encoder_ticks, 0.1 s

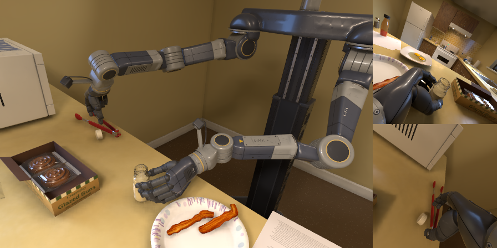R joints 28 81 -69 31 31 -100 96, 624 -454 1009, -4 1 -100, -17 -99 0, 62, tips 15 8 124, 24 85 125, 7 85 125, -10 40 66, -21 39 60. L joints 1 46 -65 58 -34 -35 153, 687 -103 970, 56 -74 -38, -82 -57 -11, 36, tips 15 -22 124, 21 -73 125, 4 -72 125, -12 -67 121, -28 -68 109. Torso joints 634. Camera 964 262 1380, -68 -57 -46, -67 74 6
2364,2966,1263,2401,2398,911,3141,62,15,8,124,24,85,125,7,85,125,-10,40,66,-21,39,60,2055,2574,1308,2709,1659,1646,3787,36,15,-22,124,21,-73,125,4,-72,125,-12,-67,121,-28,-68,109,634

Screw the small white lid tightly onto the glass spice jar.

2327,2973,1272,2316,2396,921,3165,62,15,8,124,24,85,125,7,85,125,-10,40,66,-21,40,59,2055,2574,1308,2708,1657,1646,3789,21,15,-51,115,20,-55,120,4,-62,122,-12,-64,121,-28,-68,109,634
